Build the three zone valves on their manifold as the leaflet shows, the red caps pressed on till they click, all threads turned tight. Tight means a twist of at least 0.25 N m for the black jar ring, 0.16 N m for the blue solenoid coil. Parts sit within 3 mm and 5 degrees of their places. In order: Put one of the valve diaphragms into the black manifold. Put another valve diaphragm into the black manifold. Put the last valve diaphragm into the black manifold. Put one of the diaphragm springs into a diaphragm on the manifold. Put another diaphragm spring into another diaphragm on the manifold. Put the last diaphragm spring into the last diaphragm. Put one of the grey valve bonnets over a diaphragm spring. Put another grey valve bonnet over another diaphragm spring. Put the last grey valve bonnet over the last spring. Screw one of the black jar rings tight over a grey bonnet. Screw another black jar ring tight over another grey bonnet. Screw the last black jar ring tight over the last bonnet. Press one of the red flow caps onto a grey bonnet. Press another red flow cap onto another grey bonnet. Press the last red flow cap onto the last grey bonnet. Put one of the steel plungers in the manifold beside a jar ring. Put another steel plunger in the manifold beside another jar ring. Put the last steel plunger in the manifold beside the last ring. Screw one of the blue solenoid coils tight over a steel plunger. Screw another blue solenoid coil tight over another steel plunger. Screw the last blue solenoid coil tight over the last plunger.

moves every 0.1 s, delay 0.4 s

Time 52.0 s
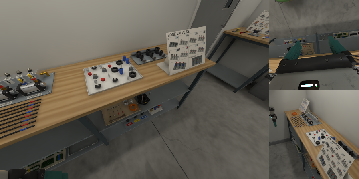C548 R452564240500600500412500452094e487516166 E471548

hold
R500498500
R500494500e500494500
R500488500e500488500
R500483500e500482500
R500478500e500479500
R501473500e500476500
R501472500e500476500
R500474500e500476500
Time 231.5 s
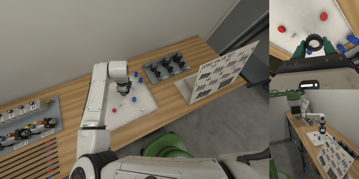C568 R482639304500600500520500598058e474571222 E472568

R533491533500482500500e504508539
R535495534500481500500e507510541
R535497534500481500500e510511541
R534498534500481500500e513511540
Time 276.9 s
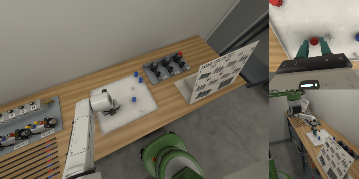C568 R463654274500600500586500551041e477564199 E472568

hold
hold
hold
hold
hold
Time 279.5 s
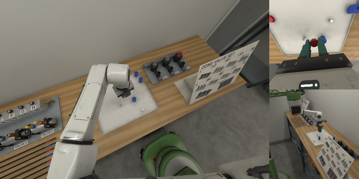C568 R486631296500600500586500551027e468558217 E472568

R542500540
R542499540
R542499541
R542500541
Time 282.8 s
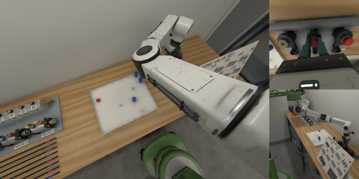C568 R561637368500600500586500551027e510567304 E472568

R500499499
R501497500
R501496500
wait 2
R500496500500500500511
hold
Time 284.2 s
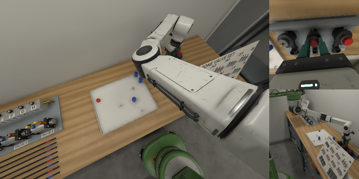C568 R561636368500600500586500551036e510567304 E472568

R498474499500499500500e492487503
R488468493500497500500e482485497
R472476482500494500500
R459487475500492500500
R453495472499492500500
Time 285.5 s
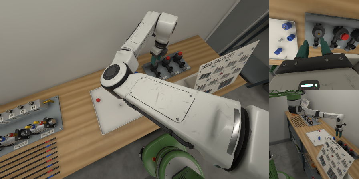C568 R531624350500600500575500567041e485565281 E472568

R452500471500492500500
R452500471500492500500
R452500471500492500500e490494461
R452499471499492501500
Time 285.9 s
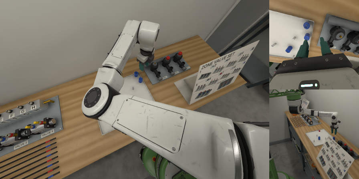C568 R511624338500600500567500574041e475565263 E472568

R452499471499492501500
R452500471500492500500
R452500471500492500500
R453500471500492500500
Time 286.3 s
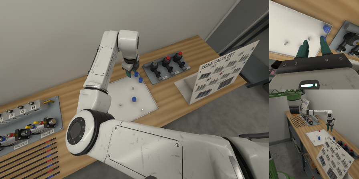C568 R491624326501600501558499582041e470564245 E472568

R453502471500492500500
R452506471500492500500
R453511472500492500500e501496482
R455516473500492501500
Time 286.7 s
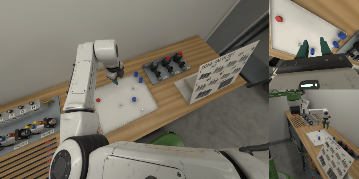C568 R470624314500600500548500588041e469562231 E472568

R459523475500492501500
R465533478500492500500
R474539484500494500500
R485542491500496501500
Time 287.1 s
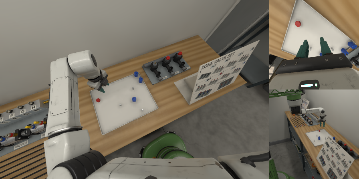C568 R450627302501600500537499593041e469561222 E472568

R494533496500498501500
R499516499
R500503500
hold
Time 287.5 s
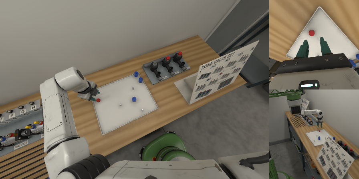C568 R435640293501600500527499596041e471565220 E472568

hold
R500508500
R499517500
R500520500
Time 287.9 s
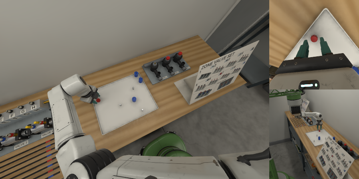C568 R434648292500600500525500597041e473569222 E472568

R500515500
R500508500
hold
R500500500
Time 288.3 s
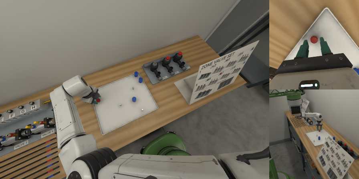C568 R434652292500600500525500597041e474571223 E472568

R500500500500500500460
hold
hold
hold
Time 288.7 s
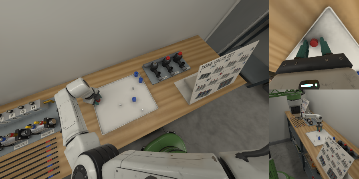C568 R434656292500600500525500597041e474572224 E472568

hold
hold
R501498500
R501492500
R500485500
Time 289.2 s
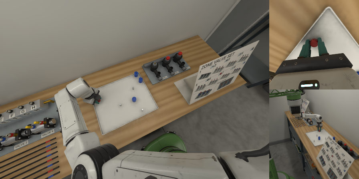C568 R434656292500600500525500597027e474572224 E472568

R500479500e494489494
R500479500
R500486500
R500494500
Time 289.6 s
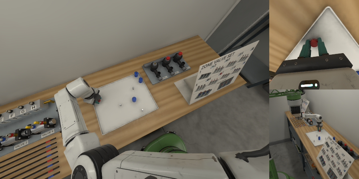C568 R434655292500600500525500597027e474572224 E472568

hold
hold
hold
R506482504
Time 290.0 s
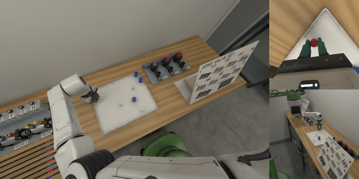C568 R434647292500600500525500597027e472568222 E472568

R514464509
R527462517
R539474524
R546483529e496497513
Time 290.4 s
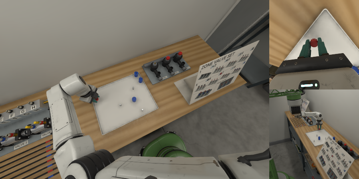C568 R434647292500600500525500597027e472568222 E472568

R548489531
R549494531
R549497532
R549498531
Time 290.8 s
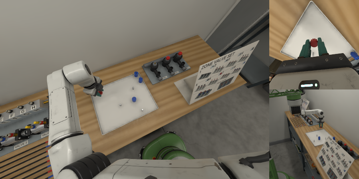C568 R446633300500600500525500597027e471565221 E472568

R549499531
R549500531
R549500531e505504536
R549499531
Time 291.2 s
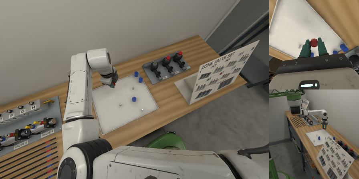C568 R464631311500600500525500597027e470566229 E472568

R549499531
R550500531
R549500531
R549500532
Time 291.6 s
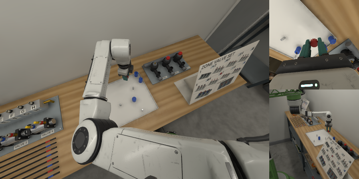C568 R487631326500600500525500597027e472569242 E472568

R549500531
R549499531
R548499531e523498542
R545499529e523497539
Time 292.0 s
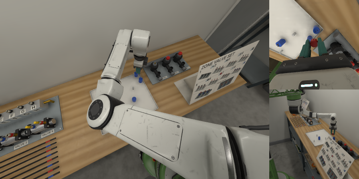C568 R508631338500600500525500597027e477571259 E472568

R538500524e521497532
R523500514
hold
hold
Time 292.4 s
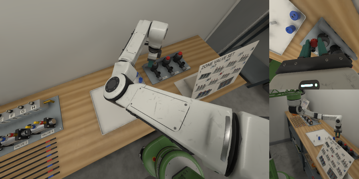C568 R526631350500600499525501597027e487572277 E472568

hold
hold
R500504499
R500508499
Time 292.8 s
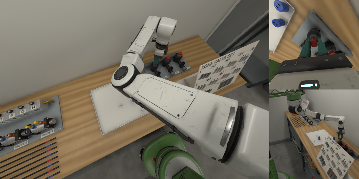C568 R536631356500600500525500597027e493571286 E472568

R500509499
R499508500
R499507500
R500507500
R501506500
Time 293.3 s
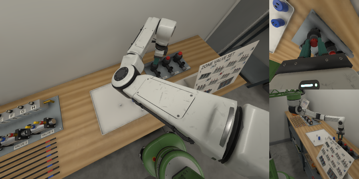C568 R536632356500600500525500597027e493572286 E472568

R501506500
R501507500
R500509500
R501509500
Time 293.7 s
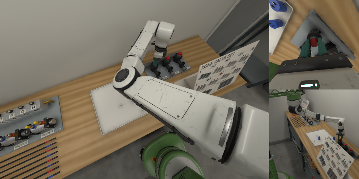C568 R536636356500600500525500597027e494573285 E472568

R501510500
hold
hold
hold
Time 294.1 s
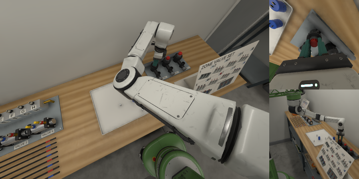C568 R536636356500600500525500597027e494574285 E472568

R501505500
R501502500
R501499500
R501497500
R501496500
hold
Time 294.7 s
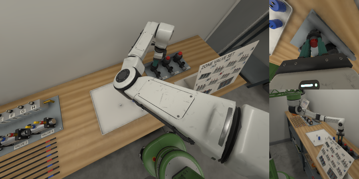C568 R536637356500600500525500597027e494574285 E472568

hold
R501496500500500500511
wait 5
R499492499
R499476498
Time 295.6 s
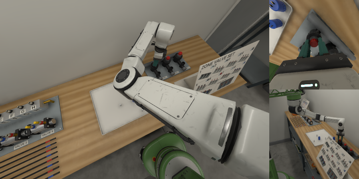C568 R536636356500600500525500597034e494574285 E472568

R492469491
R480475479
R470485468500500500488
R466493463e474499459
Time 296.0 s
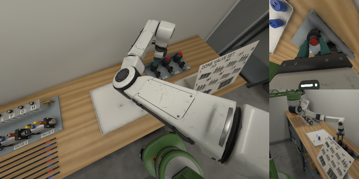C568 R536633356500600500525500597038e494573285 E472568

R464499461
R463500461
R464500461
R464500461
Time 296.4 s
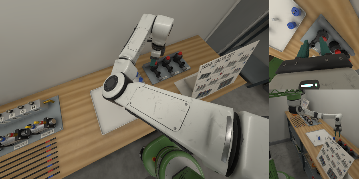C568 R527624347500600501525499597038e486571278 E472568

R465503462
R466509463
R471520468
R477534476
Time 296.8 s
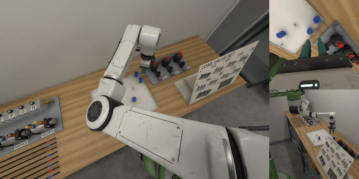C568 R512624330500600501525499597026e477571258 E472568

R486542485
R493542492
R498531497
R500515499
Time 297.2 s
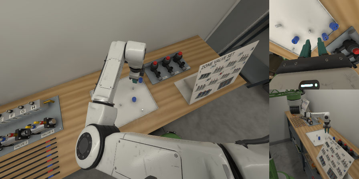C568 R498630316500600501525499597026e474572239 E472568

hold
hold
hold
R500507500
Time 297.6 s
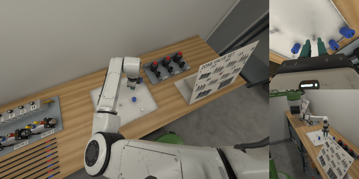C568 R496645313500600500525500597026e477578233 E472568

R499514500
R500515500
R500511500
R500507500
hold
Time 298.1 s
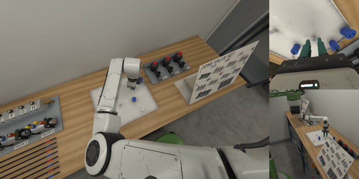C568 R496646313500600500525500597026e478578233 E472568

hold
R501499500500500500474
hold
hold
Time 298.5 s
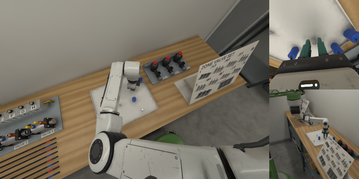C568 R495652313500600500525500597026e479580233 E472568

hold
hold
hold
hold
hold
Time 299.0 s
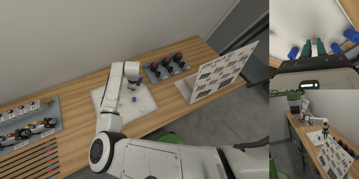C568 R496652313500600500525500597018e479580233 E472568

R500498500
R500491500
R500482500
R500474500
R500469500
R500469500
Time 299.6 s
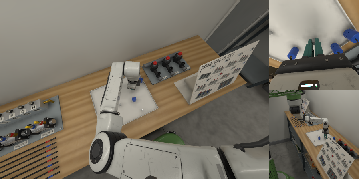C568 R496651313500600500525500597010e479580233 E472568

R500473500
R500483500
hold
hold
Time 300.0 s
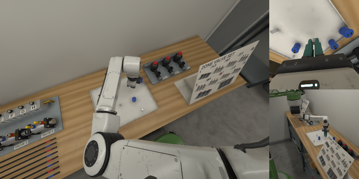C568 R496642313500600500525500597010e477577233 E472568

hold
hold
R517500509
R535500518
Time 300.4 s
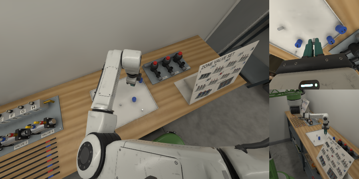C568 R496634313500600500525500597010e475574233 E472568

R546500524e507507538
R547500525
R548499526
R548499526
R548500525
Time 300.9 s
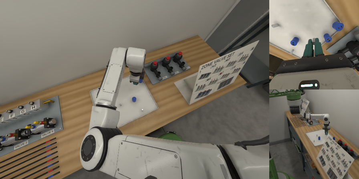C568 R502634317500600500525500597010e476575239 E472568

R548500526
R548500526
R548499526
R549499525
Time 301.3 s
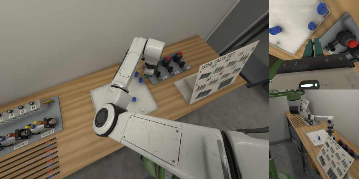C568 R522634328500600500525500597010e481578256 E472568

R549500525
R549500524
R549500524
R549499523e534494535
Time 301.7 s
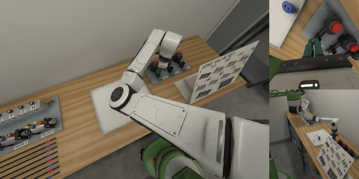C568 R542634338500600499525501597010e491580274 E472568

R549499523e536492534
R549499523e539491532
R549500523e541491529
R545501521e539491525
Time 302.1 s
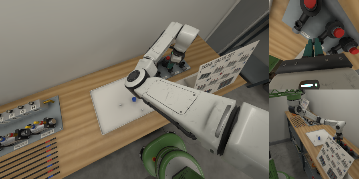C568 R563634348500600499525501597010e505580290 E472568

R537501518e534492519
R522500511e520494510
hold
hold
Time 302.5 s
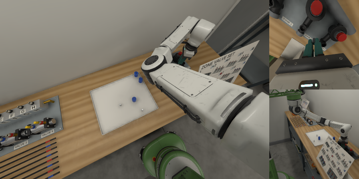C568 R584634358500600499525501597010e522576304 E472568

hold
hold
R499506500
R499512500
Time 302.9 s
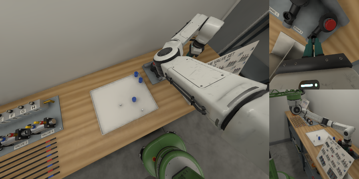C568 R594635363500600500525500597010e531574309 E472568

R500515500
R500513500
R500510500
R500507500
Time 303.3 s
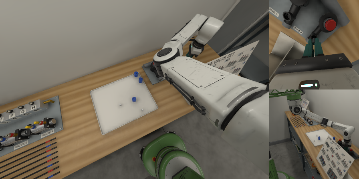C568 R594636363500600500525500597010e531574309 E472568

R500504500
hold
hold
R500501500500500500512
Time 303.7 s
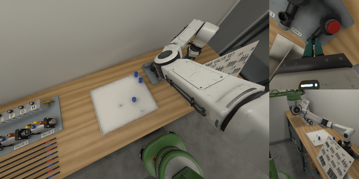C568 R594641363500600500525500597010e532577308 E472568

hold
hold
hold
hold
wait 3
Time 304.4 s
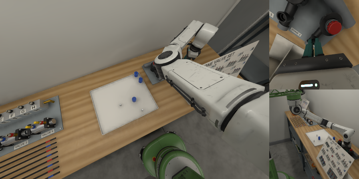C568 R594642363500600500525500597011e533577307 E472568

R497492498500500500503
R491479496
R479475492
R462485486
R451495481
